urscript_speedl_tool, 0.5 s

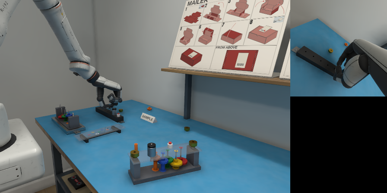R -182 314 1062, 8 100 6, 78 -9 62, 0, tips 25 55 154, 27 76 156, 9 62 102, -14 57 91, -30 56 82. Base. Camera 361, 0 23 97, 100 1 0

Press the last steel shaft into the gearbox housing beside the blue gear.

speedl(in_tool([0.000, 0.007, -0.086, 0.00, 0.00, 0.00]), a=5)
rq_move(255)
set_thumb([0.000, 0.002, -0.001])
set_index([0.000, -0.002, 0.000])
set_middle([0.001, 0.001, -0.013])
set_ring([0.001, 0.002, -0.013])
set_little([-0.001, 0.004, -0.011])
set_base([0.000, 0.000, 0.000])
